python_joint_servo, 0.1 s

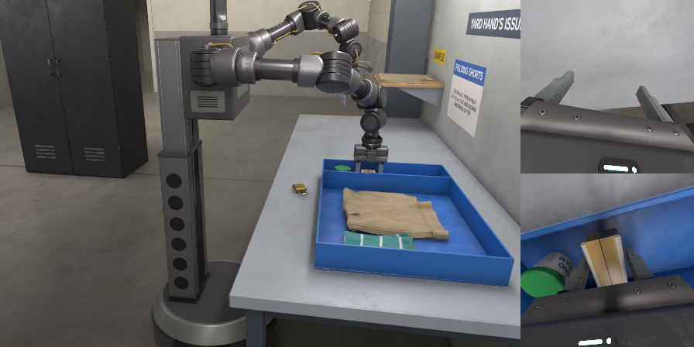R joints 91 6 -119 68 -63 11 -113, 597 -115 844, 0 0 -100, 100 -4 0, 63. L joints 122 33 -124 101 -73 18 -53, 542 309 1053, 4 8 -100, -44 -89 -9, 110. Torso joints 750. Base. Camera 399 -1531 1359, -12 93 -34, 99 13 0
right.servo_j([1.585, 0.108, -2.076, 1.195, -1.102, 0.191, -1.969])
right.gripper.move(0.063)
left.servo_j([2.124, 0.580, -2.162, 1.770, -1.279, 0.322, -0.931])
left.gripper.move(0.110)
torso.move(0.750)
base.move(0.000, 0.000, 0.000)

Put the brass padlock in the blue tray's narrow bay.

right.servo_j([1.597, 0.111, -2.071, 1.205, -1.110, 0.196, -1.965])
